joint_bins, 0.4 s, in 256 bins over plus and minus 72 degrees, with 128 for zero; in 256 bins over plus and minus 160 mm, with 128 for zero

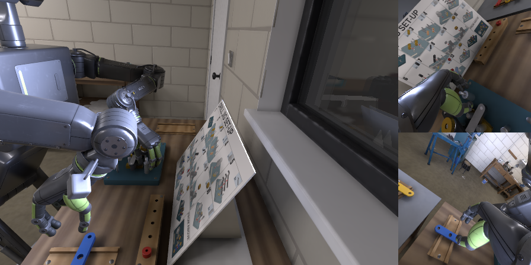R joints 109 42 -122 77 -63 112 14, 440 -342 125, -1 0 -100, -97 -26 1, 37, tips 15 21 125, 24 73 125, 7 73 125, -10 40 66, -21 39 59. L joints 82 23 -95 115 43 -80 83, 445 -9 58, 1 1 -100, -97 25 -1, 32, tips 15 -23 125, 24 -70 126, 6 -70 126, -10 -40 64, -21 -39 59. Torso joints 422. Base. Camera 730 -585 478, -17 89 -43, 98 21 6

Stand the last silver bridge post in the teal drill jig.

128 128 128 128 128 128 128 99 128 128 128 128 128 128 128 128 128 128 128 128 128 128 128 133 129 133 130 135 125 126 82 128 128 128 128 128 128 128 128 128 128 128 129 128 128 129 128 128 128 128
